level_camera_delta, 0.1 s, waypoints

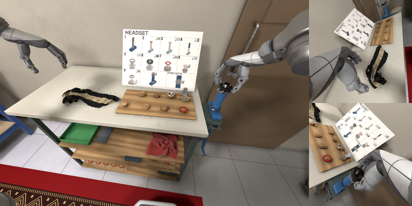R 282 258 386, 0 100 1, -42 -1 91, 48, tips 13 19 134, 26 83 135, 7 83 135, -11 44 71. L -435 215 458, 0 100 0, -82 0 -57, 81, tips 11 -2 134, 25 -100 136, 7 -100 135, -11 -100 131. Base. Head 5 42. Camera 392, 0 67 74, 100 0 0

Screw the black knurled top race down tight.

R500500499500505500492t500503500i499496500m500495500r500500500 L500500500500500500499t500501500i500500500m500500500r500500500 B500500500 E502498
